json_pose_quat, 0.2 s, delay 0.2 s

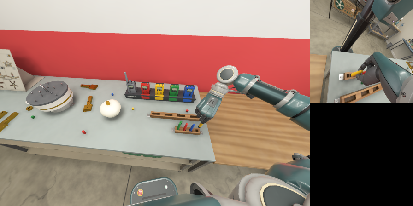R 346 -294 931, 0 0 -100, -67 74 0, 1, tips 15 34 124, 16 56 126, 6 44 66, -10 40 59, -21 40 53. Base. Head -9 50. Camera 128 -17 1377, 63 -10 -77, -16 -99 0
{"arm": {"position": [0.346, -0.294, 0.931], "rotation": [0.002, -0.360, 0.933, -0.001], "gripper": 0.001, "thumb": [0.015, 0.034, 0.124], "index": [0.016, 0.056, 0.126], "middle": [0.006, 0.044, 0.066], "ring": [-0.010, 0.040, 0.059], "little": [-0.021, 0.040, 0.053]}, "base": [0.000, 0.000, 0.000], "head": [-0.161, 0.874]}

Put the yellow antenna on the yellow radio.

{"arm": {"position": [0.374, -0.278, 1.043], "rotation": [-0.001, -0.273, 0.962, 0.002], "gripper": 0.000, "thumb": [0.017, 0.043, 0.122], "index": [0.018, 0.046, 0.123], "middle": [0.006, 0.045, 0.064], "ring": [-0.010, 0.042, 0.058], "little": [-0.021, 0.041, 0.052]}}
